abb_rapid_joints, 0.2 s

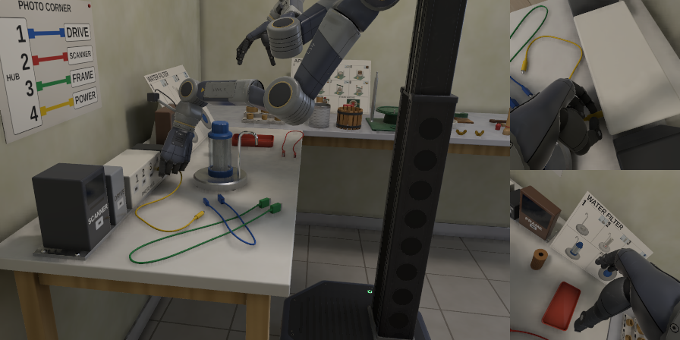R joints -40 68 79 131 -41 -105 -73, 391 -279 310, 0 0 -100, 100 0 0, 96, tips 15 -12 123, 21 106 124, 4 106 125, -13 107 122, -28 104 102. L joints 11 38 -49 56 4 -79 137, 593 148 41, 39 -32 -86, 7 -92 38, 0, tips 15 -36 106, 19 -55 108, 7 -45 62, -10 -43 56, -22 -42 51. Torso joints 667. Base. Camera 208 1183 433, 11 -94 -33, -99 -13 2
T_ROB_R: MoveAbsJ [-40.1,67.8,79.0,130.6,-40.8,-105.4,-73.3], vmax, fine, tool0;
T_ROB_R: g_MoveTo 96.0;
T_ROB_R: Set_thumb [15.0,-12.1,123.1];
T_ROB_R: Set_index [21.1,105.7,124.2];
T_ROB_R: Set_middle [4.0,106.3,125.3];
T_ROB_R: Set_ring [-12.5,106.7,121.6];
T_ROB_R: Set_little [-28.1,104.4,102.2];
T_ROB_L: MoveAbsJ [10.5,37.6,-48.8,56.1,3.9,-78.9,137.4], vmax, fine, tool0;
T_ROB_L: g_MoveTo 0.0;
T_ROB_L: Set_thumb [14.7,-36.3,105.7];
T_ROB_L: Set_index [18.6,-55.2,108.2];
T_ROB_L: Set_middle [6.5,-45.3,62.4];
T_ROB_L: Set_ring [-9.8,-42.8,56.4];
T_ROB_L: Set_little [-22.1,-41.9,51.0];
Set_torso [666.7];
Set_base [0.0,0.0,0.0];

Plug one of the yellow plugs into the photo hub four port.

T_ROB_R: MoveAbsJ [-40.1,67.7,79.1,130.4,-40.7,-105.2,-73.1], vmax, fine, tool0;
T_ROB_R: Set_thumb [14.9,-12.0,123.1];
T_ROB_L: MoveAbsJ [11.2,38.6,-50.7,55.5,5.3,-78.2,137.9], vmax, fine, tool0;
T_ROB_L: g_MoveTo 0.1;
T_ROB_L: Set_thumb [16.2,-40.8,103.7];
T_ROB_L: Set_index [19.6,-49.6,105.2];
T_ROB_L: Set_middle [6.5,-45.4,62.3];
T_ROB_L: Set_ring [-9.9,-42.1,56.9];
T_ROB_L: Set_little [-21.7,-42.0,50.9];
Set_base [0.1,0.0,0.0];
